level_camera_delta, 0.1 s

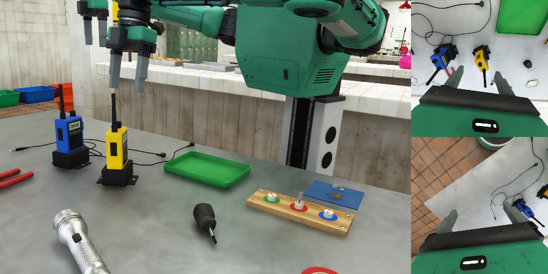R -332 40 1074, 0 100 0, 60 0 -80, 110. L -169 115 748, -10 98 -18, 79 -3 -61, 74. Camera 1174, 1 29 96, 100 -4 0

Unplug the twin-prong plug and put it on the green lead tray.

R495500507500500500500 L464512534494492505494
